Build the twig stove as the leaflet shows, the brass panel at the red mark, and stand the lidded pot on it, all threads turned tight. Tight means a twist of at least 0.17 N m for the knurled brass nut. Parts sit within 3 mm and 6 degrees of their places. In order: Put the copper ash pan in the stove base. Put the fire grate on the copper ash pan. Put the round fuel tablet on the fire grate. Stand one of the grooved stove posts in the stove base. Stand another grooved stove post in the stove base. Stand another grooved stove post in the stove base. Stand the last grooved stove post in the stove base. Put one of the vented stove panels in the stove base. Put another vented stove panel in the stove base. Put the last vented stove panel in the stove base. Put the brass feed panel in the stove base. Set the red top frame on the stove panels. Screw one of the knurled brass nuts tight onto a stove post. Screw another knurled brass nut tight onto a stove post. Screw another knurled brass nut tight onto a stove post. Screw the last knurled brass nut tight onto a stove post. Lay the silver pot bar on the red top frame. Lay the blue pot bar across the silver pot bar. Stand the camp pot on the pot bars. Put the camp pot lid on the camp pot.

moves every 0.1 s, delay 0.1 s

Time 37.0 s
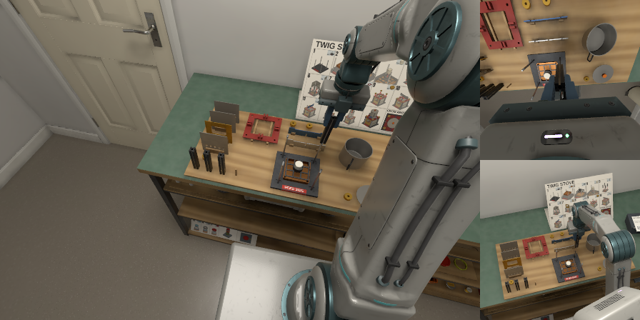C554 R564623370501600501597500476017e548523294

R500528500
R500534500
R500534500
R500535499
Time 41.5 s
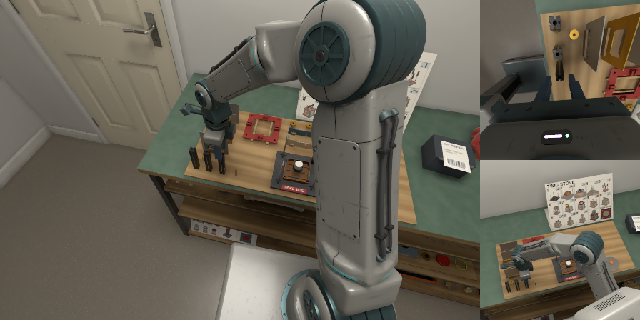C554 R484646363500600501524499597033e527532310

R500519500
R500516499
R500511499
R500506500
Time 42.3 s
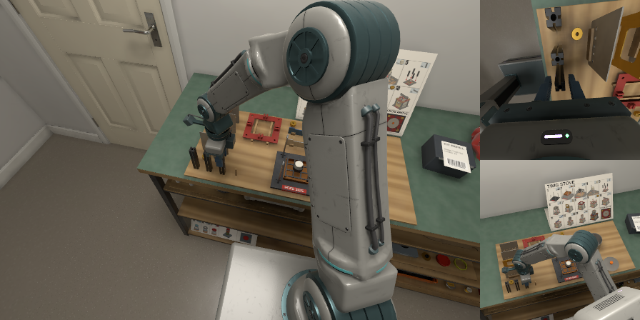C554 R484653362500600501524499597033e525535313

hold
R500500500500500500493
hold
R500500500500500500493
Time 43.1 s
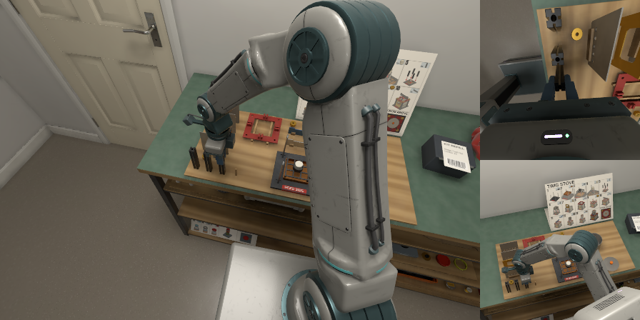C554 R484652362500600501524499597018e526534313

R501473500500500500504
R502468500
R507468498
R515469496
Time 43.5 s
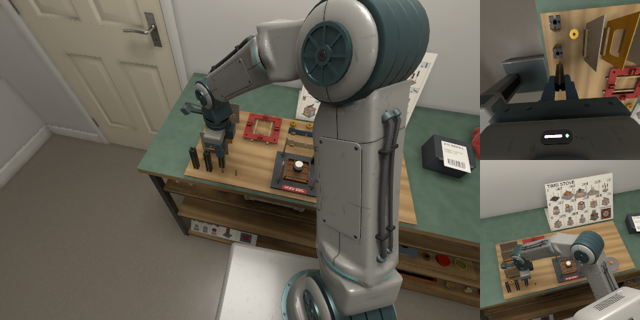C554 R485640362500600501524499597017e529530306

R529472493
R541473490
R547474488
R547474488
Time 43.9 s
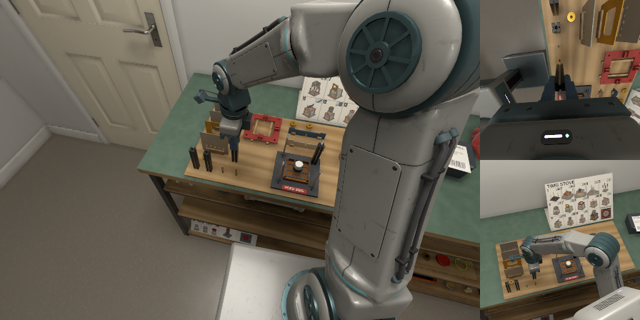C554 R500628358500600501524499597017e536523293

R547474488
R548475488500501500500
R549478488
R550483488
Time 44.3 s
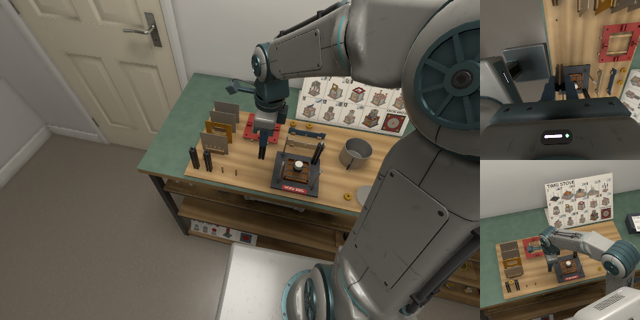C554 R520618353500600501524499597017e541518278

R552490488
R553495487
R553498487
R551499488
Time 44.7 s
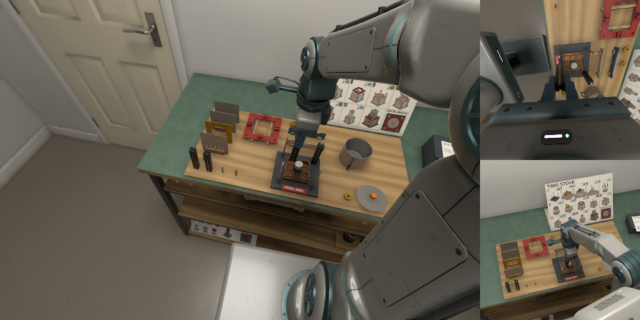C554 R542615347500600501524499597017e542516269

R544502489
R535505491
R521508495
R509510498
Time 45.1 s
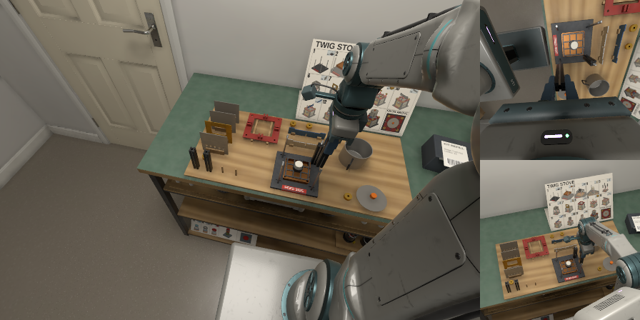C554 R557617343500600501524499597017e543516267

R502507500
hold
R500500500
hold
R500501500
R500503500
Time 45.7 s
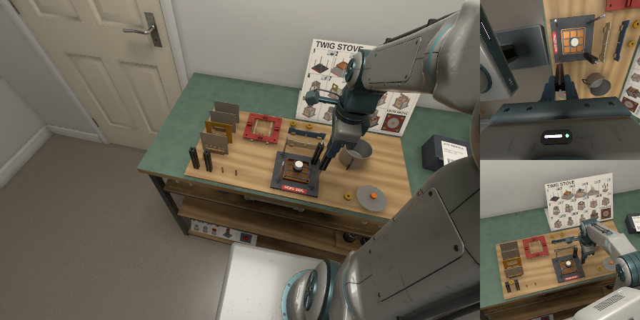C554 R558619343500600501524499597017e543516268

R500507500499500500500
R500509500
R500512500
R500519499
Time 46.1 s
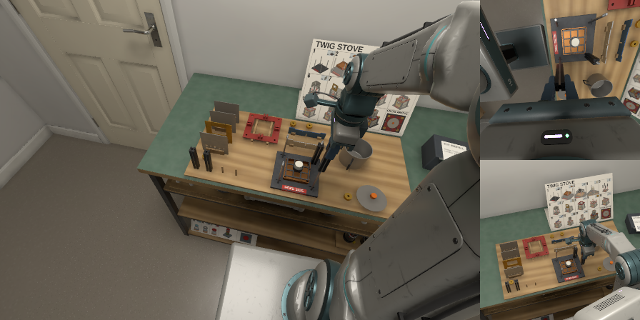C554 R558622343500600500524500597017e544517271

R500528500
R501534500
R501535500
R500534499
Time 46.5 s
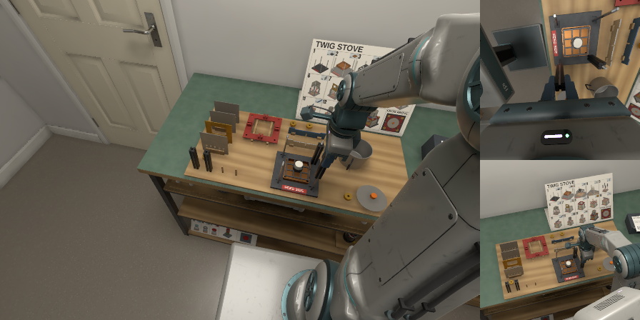C554 R558634343500600500524500597017e548518280

R499533500
R500529500
R500524500
R500517500
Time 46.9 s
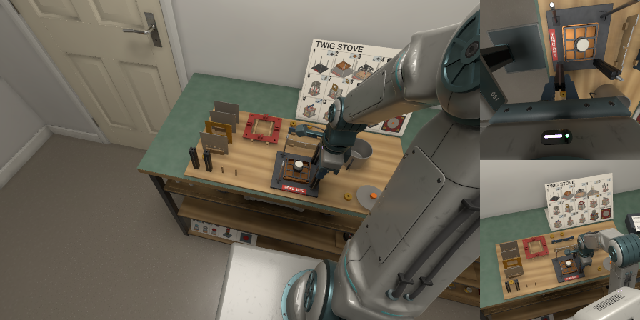C554 R558648344500600500524500597017e551521289

R500511500
hold
hold
R500500500
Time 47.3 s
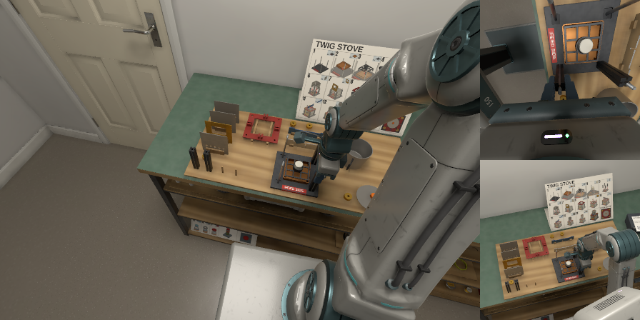C554 R558652344500600500524500597018e551522292

hold
R500500500500500500512
hold
hold
hold
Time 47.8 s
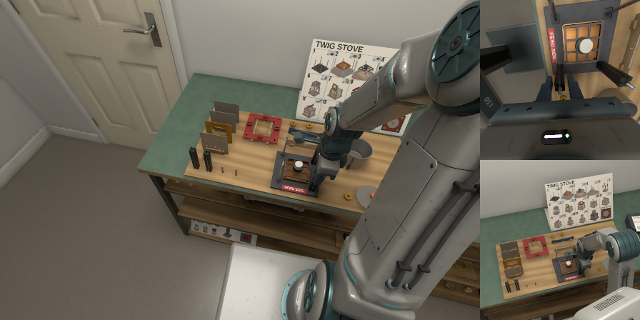C554 R558652344500600500524500597030e551522292

R500499500
R500491500
R500481500
R500471500
R500466500500500500504
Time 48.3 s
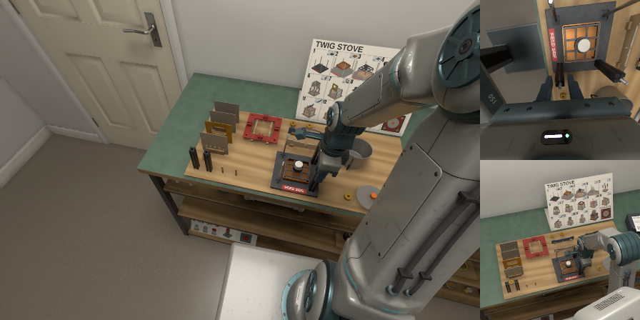C554 R558644344500600500524500597030e550520286

R495471501
R488481503
R474492507
R461498510
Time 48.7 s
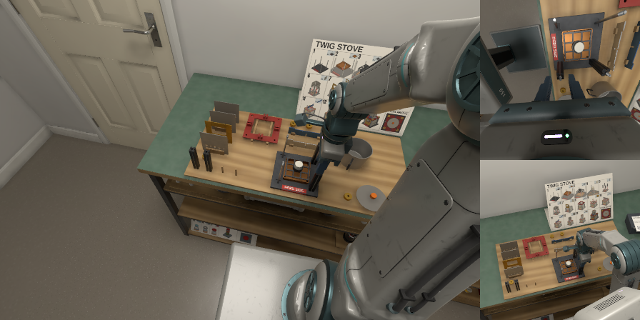C554 R552636345500600500525500597034e546518280

R452501511
R449502512
R448502513
R448502513
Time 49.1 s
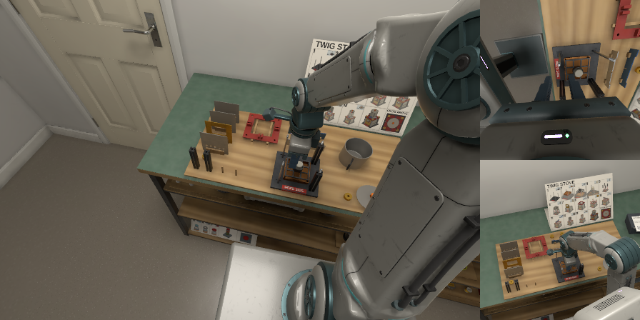C554 R531636350501600500525500597034e543520285

R447502513
R448502513
R448503513501499500500
R448503513
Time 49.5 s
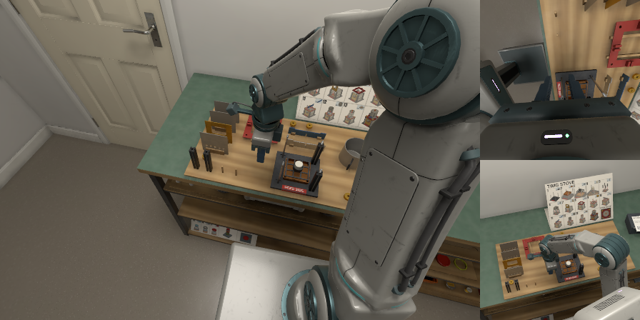C554 R509637356501600500524499597034e537523294

R448503512
R448503513500500501500
R448503513
R450503512
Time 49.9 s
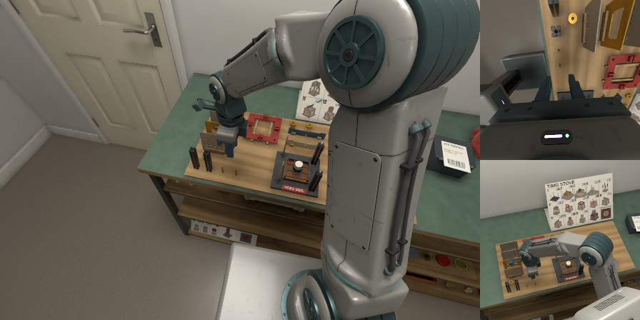C554 R487638362500600501524499597034e529528304

R457504511
R466506508
R479509505
R491511502
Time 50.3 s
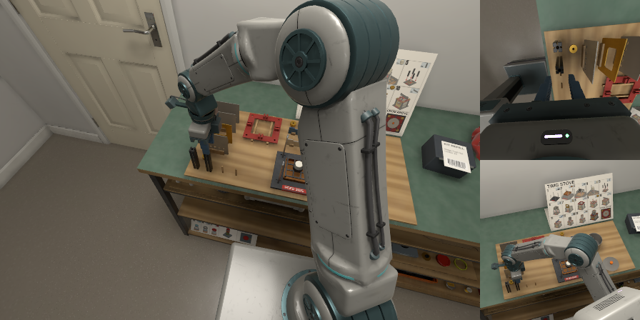C554 R473641365500600501524499597034e522534310

R498507501500499500500
hold
hold
hold
R501507500
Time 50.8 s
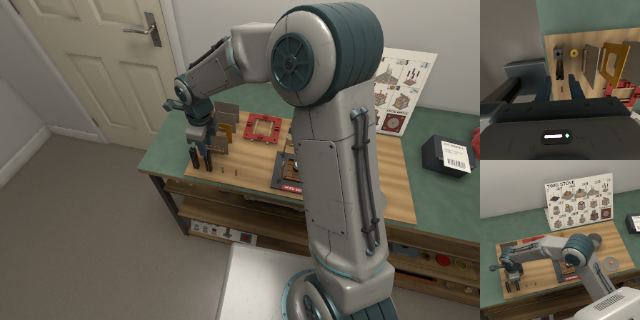C554 R472643365500600501523499597034e521535311

R501514500
R500520500500501500500
R500520500
R500516499
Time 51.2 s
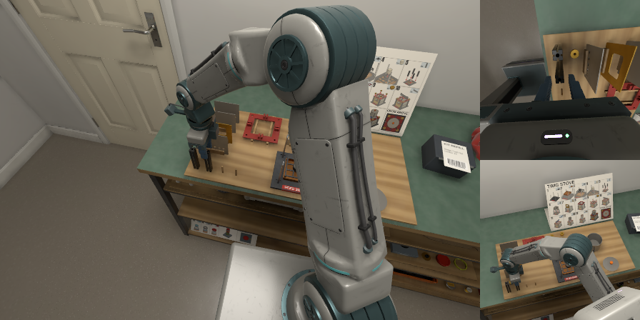C554 R472649366500600501524499597034e519537314

R501510500
R500505500
R500504500
hold
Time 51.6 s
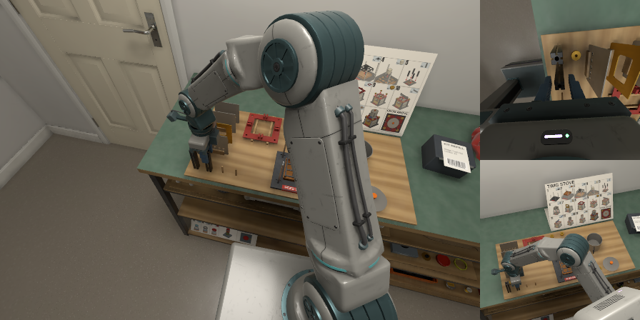C554 R472653366500600501524499597034e518539316

hold
R500500500500500500493
hold
R500500500500500500493
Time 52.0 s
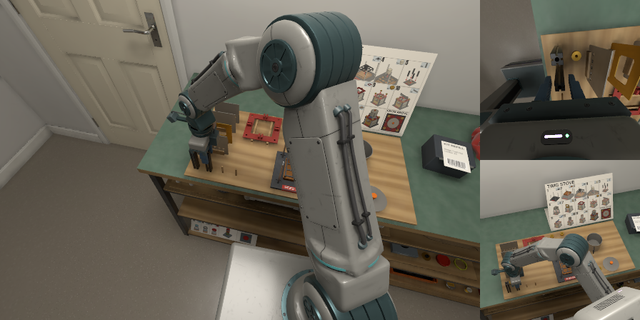C554 R472653366500600501524499597026e518539316

hold
R501499499500500500493
hold
R500500500500500501493
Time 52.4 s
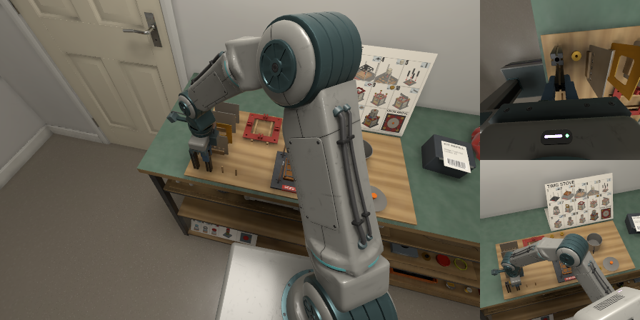C554 R472653365500600501524499597017e518539316

hold
R500498500
R500490500500500500504
R500481500
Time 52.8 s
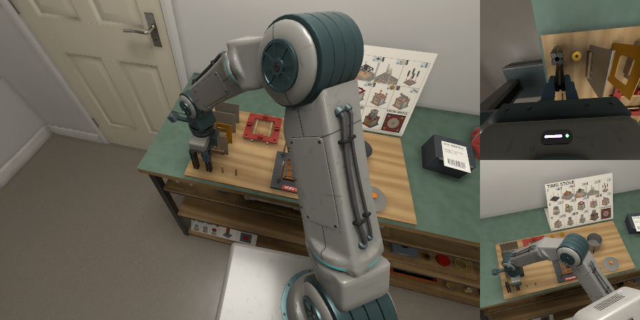C554 R472653365500600500524500597017e519538315

R501472500
R502468500
R508469501
R516472503
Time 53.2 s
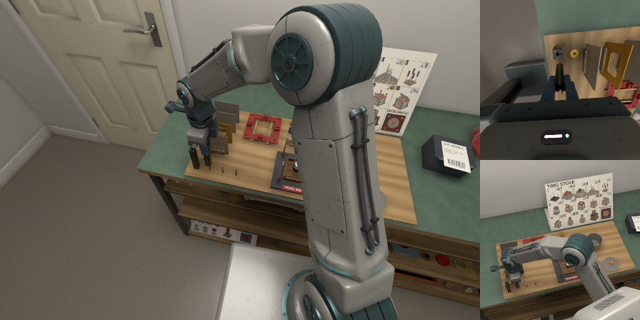C554 R473641365499600501524500597017e522533310

R531476506
R544479508
R551480509
R551480510
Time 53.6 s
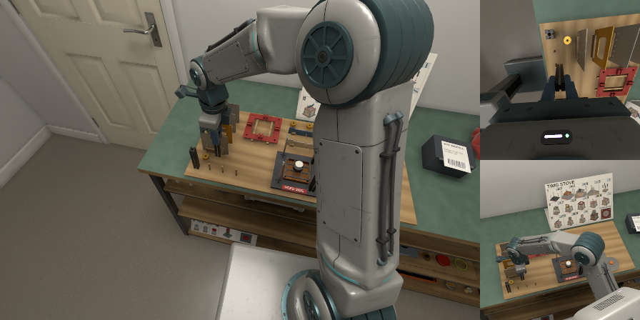C554 R487631368499600501524500597017e531528304

R551480510500500499500
R552480510
R552480509
R551481509
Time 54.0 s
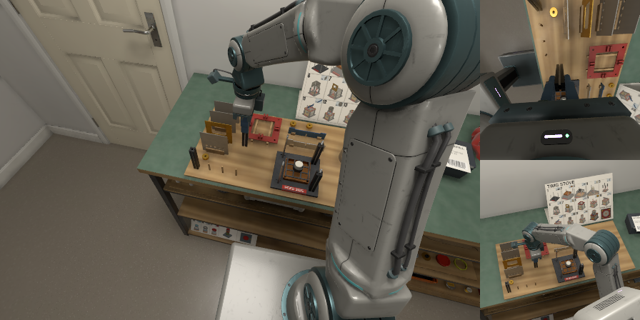C554 R509623372500600501524499597017e539525298

R550481510
R549483510
R545491509500501500500
R536500506
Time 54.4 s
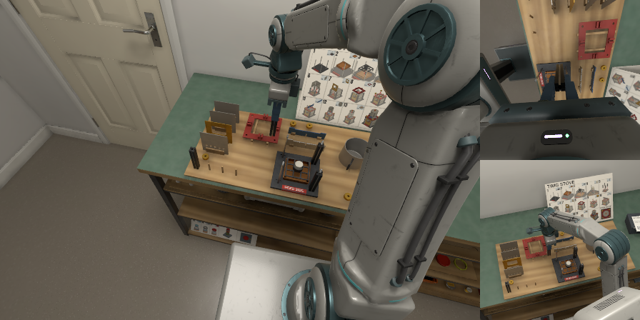C554 R530616375500600501524499597017e545523296

R522507504
R510510502
hold
R500503500
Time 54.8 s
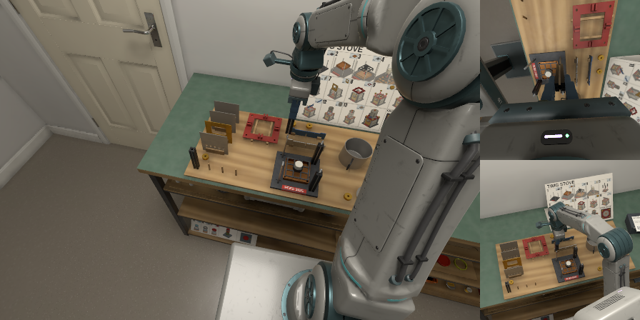C554 R538618377500600500525500597017e547524297

hold
hold
R500503500
R500507499
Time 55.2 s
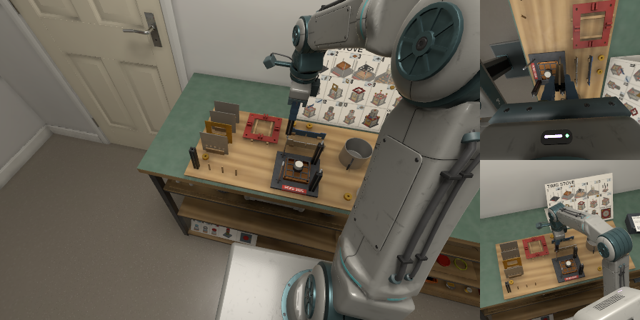C554 R538619377500600501525499597017e547524297

R500510500
R500511500
R500519500
R500528500
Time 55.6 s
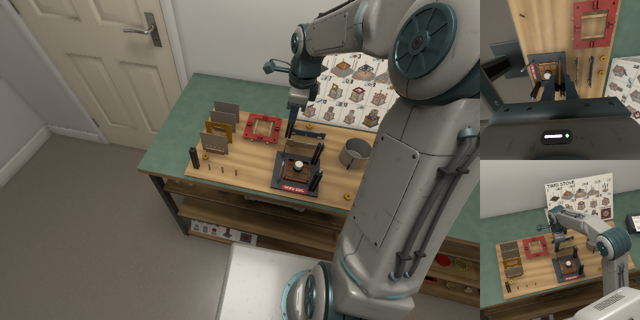C554 R538625377500600501525499597017e547525300

R500534500
R500534500
R500535499
R500534500
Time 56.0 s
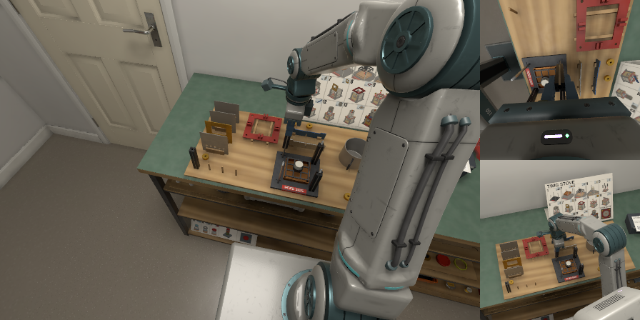C554 R538639377500600500525500597017e548529307

R500530500
R500524500
R500517499
R500511499
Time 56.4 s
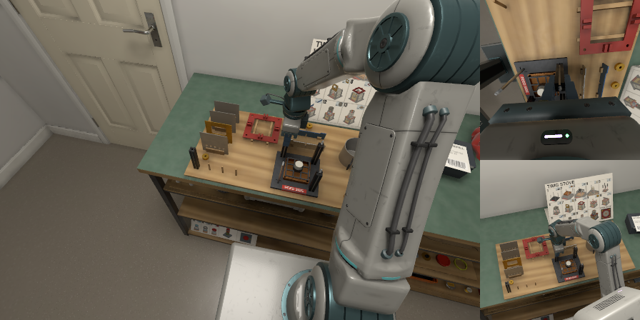C554 R538650377500600501525499597017e548533312

hold
R500501500
hold
hold
R500501500500500499512
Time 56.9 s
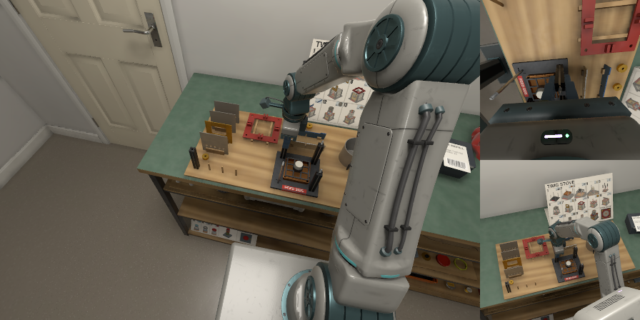C554 R538651377500600501525499597017e548533313

hold
R500500500
hold
R501494500
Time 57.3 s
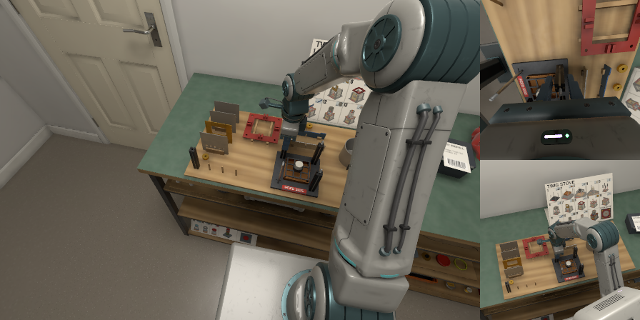C554 R538652377501600501525499597029e548533313

R500486500
R500475500500500501500
R500466500
R497467499500500500504
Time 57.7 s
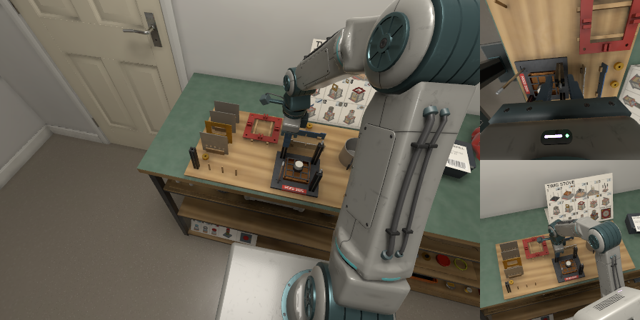C554 R538644377500600501525499597029e548530308

R492476499500500500500
R480488498
R466497496
R454501494
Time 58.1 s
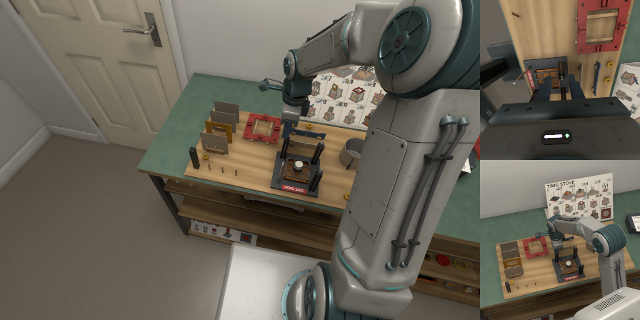C554 R532636376500600501525499597033e545528305

R448502494
R447503494
R447503493
R446503493
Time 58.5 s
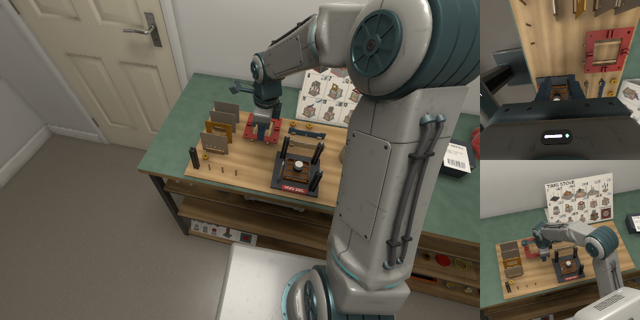C554 R511637374500600501525499597033e537529307

R446502493500499500500
R446503493
R446503494
R447502494
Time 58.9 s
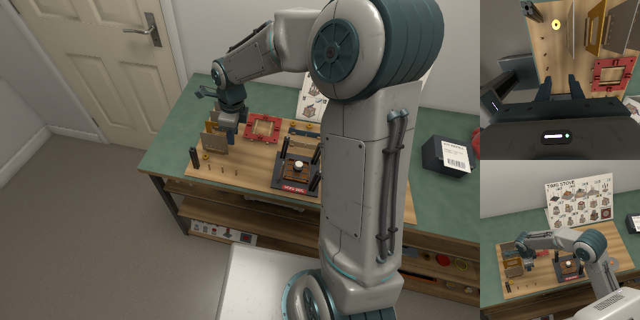C554 R488638371501600500524499597033e527532310

R447502494
R452504493
R459506495
R472508497
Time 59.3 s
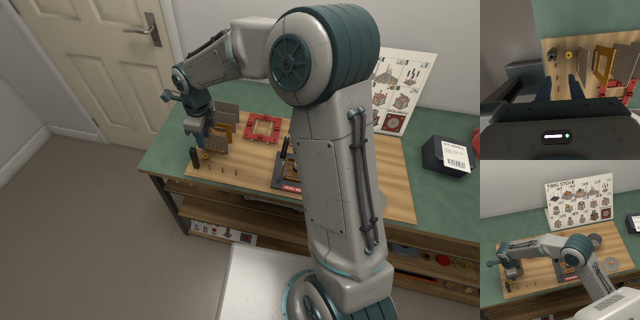C554 R467639369500600500524499597033e517537313

R485510498
R495509499
hold
hold
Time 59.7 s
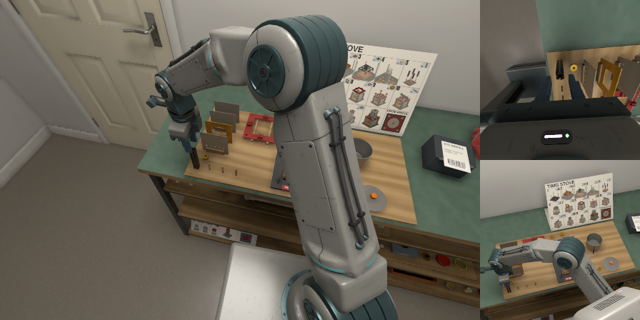C554 R461643368500600500524499597033e514540315

hold
hold
R500507500
R500514500
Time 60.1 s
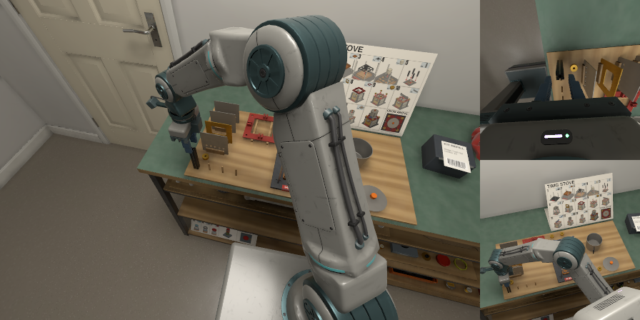C554 R461643368500600501524499597033e514540315

R500519500
R501520500
R501516500
R500510500
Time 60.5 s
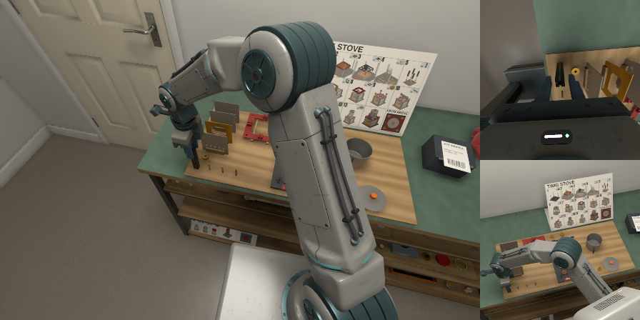C554 R461651368500600500524500597033e512543318

R500506500
R500504500
hold
hold
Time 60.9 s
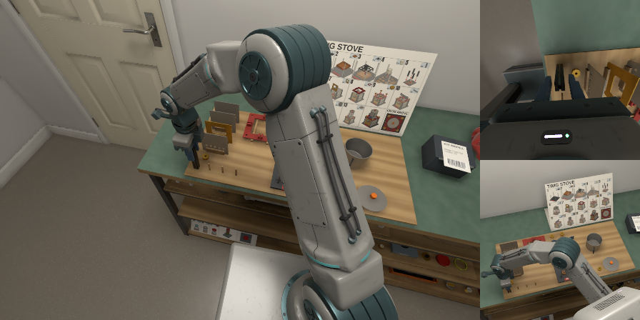C554 R461653368500600501524499597033e512544319

R500499500500501500493
hold
R500500500500500500493
hold
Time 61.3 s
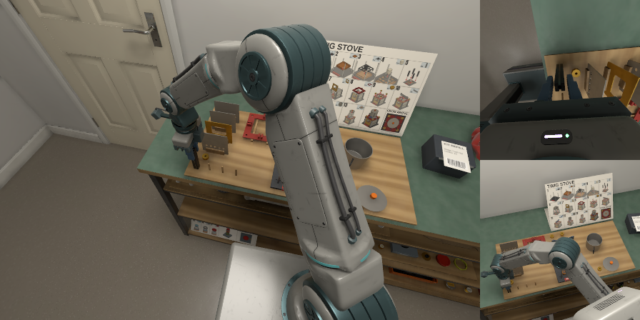C554 R461653368500600501525499597021e512544319

R500500500500500500493
hold
R501500500500500500493
hold
R500498500
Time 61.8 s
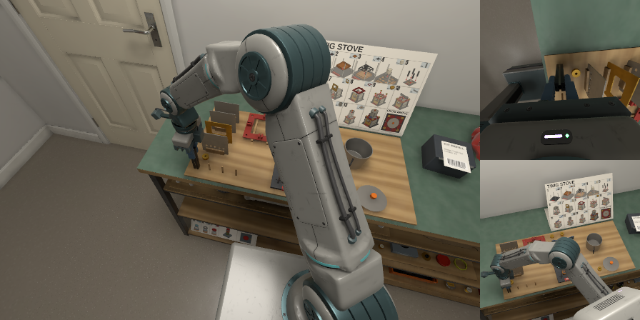C554 R461653369500600501524499597017e512544319

R500491500500500500504
R500481499
R501473499
R501468500
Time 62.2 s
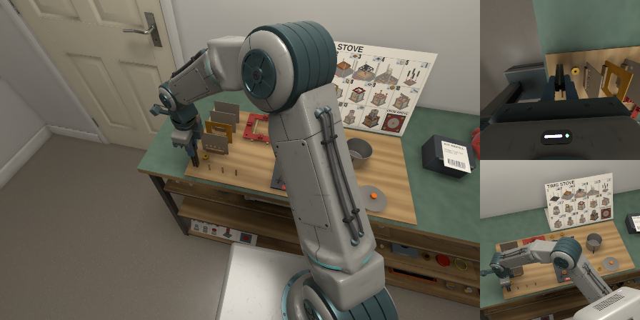C554 R461646368500600501524499597017e513541316

R505466499
R512467497
R527473493
R541479490
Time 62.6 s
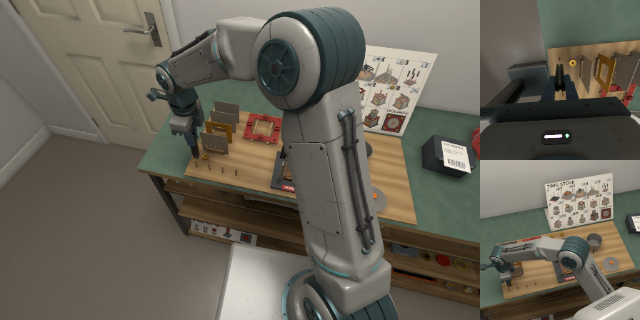C554 R466633367500600501524499597017e519534310

R549481488
R550481487
R550482488
R550482488
